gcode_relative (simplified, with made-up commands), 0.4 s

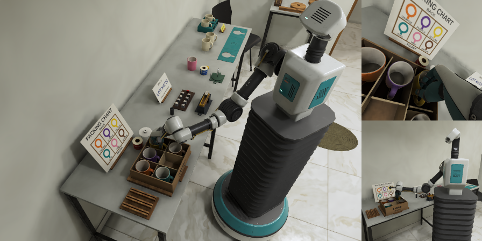R 596 -278 94, -2 8 -100, 47 -88 -8, 0, tips 17 38 125, 19 53 121, 4 49 118, -10 40 66, -21 39 60. Base. Camera 929 540 1227, -34 -59 -73, -87 49 1

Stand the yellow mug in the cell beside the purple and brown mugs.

G91 G1 X0.0 Y-0.2 Z-7.5
